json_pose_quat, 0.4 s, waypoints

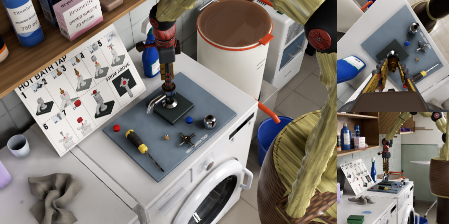R 615 170 167, -2 0 -100, -91 40 2, 32. Camera -269 647 1296, 54 -28 -79, -52 -85 -5
{"arm": {"position": [0.615, 0.170, 0.167], "rotation": [0.007, 0.546, -0.838, -0.005], "gripper": 0.032}}

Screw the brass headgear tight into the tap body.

{"arm": {"rotation": [0.003, 0.858, -0.514, -0.007]}}
